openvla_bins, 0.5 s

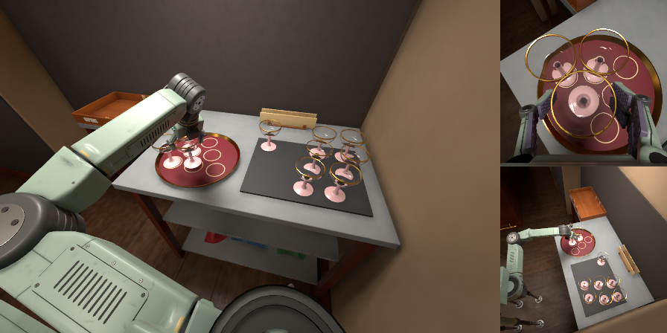R -228 -88 651, -32 35 88, 78 -43 46, 89. Camera 508, 0 -72 -69

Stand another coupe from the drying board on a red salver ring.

127 135 136 128 128 128 181
